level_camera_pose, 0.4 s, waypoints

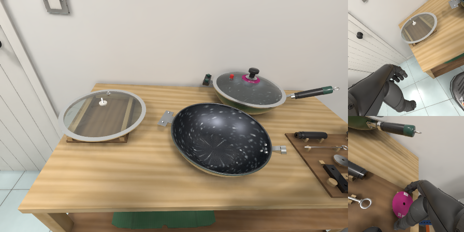R 730 436 433, 0 100 0, 13 0 99, 87, tips 15 -5 125, 24 98 126, 6 98 125, -10 40 66, -22 39 60. L -390 259 108, 5 97 -26, 16 -26 -95, 67, tips 15 -6 124, 21 -88 126, 4 -87 125, -12 -88 122, -27 -87 110. Base. Head -30 33. Camera 461, 4 64 77, 100 -6 0
R682609358500600500513500599087t500500500i500500500m500500500r500500500l500500500 L403565277505597474516474405067t500500500i500500500m500500500r500500500l500500500 B500500500 E500500

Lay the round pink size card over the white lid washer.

R683609358499600500514500599077t500505500i500494500m500493500 L403565277505596474517474405067t500499500i500499500l499496499
